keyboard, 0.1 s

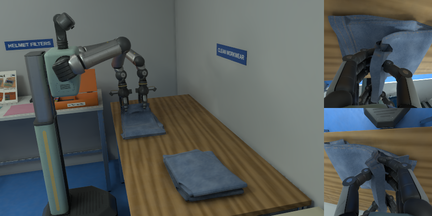R -278 640 1920, 7 98 -17, -25 18 95, 11, tips 0 -13 143, 23 8 145, 0 15 147, -23 10 146. L -154 640 1955, -1 98 -18, 26 -17 -95, 10, tips 0 10 143, 23 -12 145, 0 -18 147, -23 -12 145. Base. Camera 1558, -1 32 95, 100 5 0

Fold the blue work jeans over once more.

R> s5 x11 L> d1 r1 s5 x10 B 0 5 0.0
